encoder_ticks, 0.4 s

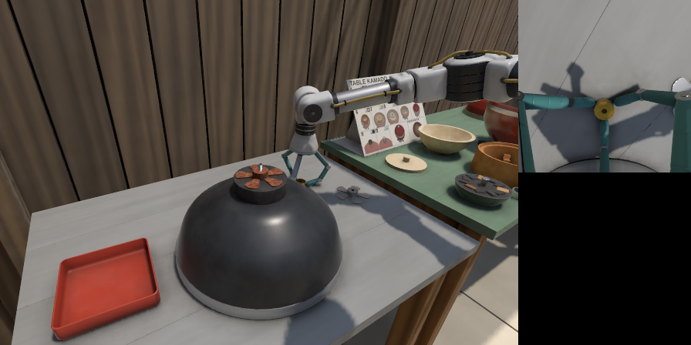R joints 89 18 -101 66 88 -76 -126, 728 -101 -19, 0 0 -100, -100 9 0, 37, tips 0 -25 168, 22 12 167, -22 12 168. Torso joints 270. Base. Camera 206 509 487, 67 -56 -49, -64 -77 1
3059,2255,904,2803,3053,1188,614,37,0,-25,168,22,12,167,-22,12,168,270,0,0,2048

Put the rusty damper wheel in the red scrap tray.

3099,2269,925,2849,3067,1143,640,44,0,-29,168,25,14,167,-25,14,168,270,0,0,2048
